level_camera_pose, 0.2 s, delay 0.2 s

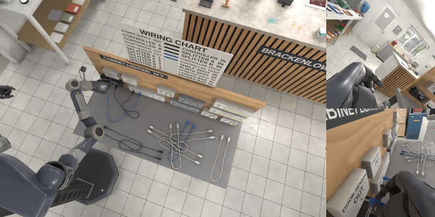R -353 1187 572, 23 77 59, 94 0 -35, 1, tips 17 35 124, 17 57 125, 7 45 62, -11 43 56, -22 42 51. L -994 1223 513, 99 14 0, 0 0 -100, 18, tips 15 -24 124, 15 -70 126, 6 -43 75, -10 -40 66, -22 -39 59. Base. Camera 1402, 0 95 31, 100 0 0
R412797393523577559594500465001t500500500i500500500m500500500r500500500l500500500 L251806378599514500500500400018t500500500i500500500m500500500r500500500l500500500 B500500500

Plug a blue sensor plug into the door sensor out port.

R412797395524578558592500462000t501515495i502485494m500499501 Li500501499
